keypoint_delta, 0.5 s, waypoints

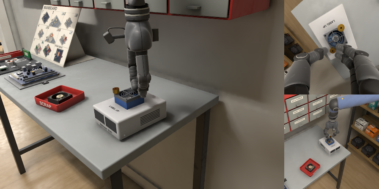R -15 266 609, 0 100 1, -15 -1 99, 22, tips 0 -23 177, 15 22 178, -15 21 178. Base. Camera 1140, -2 43 90, 100 5 0

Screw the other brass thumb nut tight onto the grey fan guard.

R500501500498499511502500487t500507500i500495501m500495501 B500500500
